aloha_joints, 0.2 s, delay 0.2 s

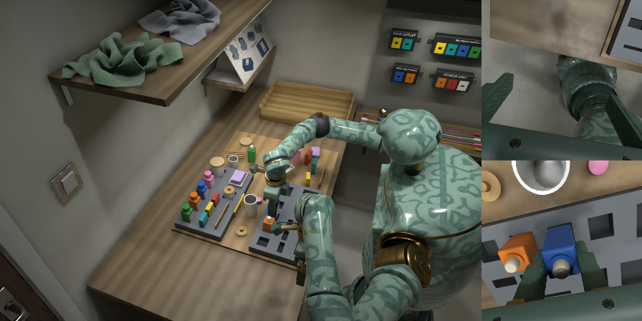R joints 99 11 -83 92 -134 120 39, 488 1 106, 0 -1 -100, 0 -100 1, 33. L joints 145 70 -101 139 164 -121 112, 318 266 230, 0 0 -100, 0 -100 0, 110. Torso joints 237. Base. Camera 267 797 1058, 29 -68 -67, -93 -37 -3
[2.529, 1.215, -1.754, 2.430, 2.857, -2.120, 1.960, 1.00, 1.735, 0.195, -1.446, 1.597, -2.340, 2.098, 0.680, 0.30, 0.237, 0.000, 0.000, 0.000]

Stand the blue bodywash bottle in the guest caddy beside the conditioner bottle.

[2.529, 1.215, -1.754, 2.430, 2.857, -2.120, 1.960, 1.00, 1.726, 0.207, -1.441, 1.617, -2.342, 2.091, 0.690, 0.27, 0.237, 0.000, 0.000, 0.000]
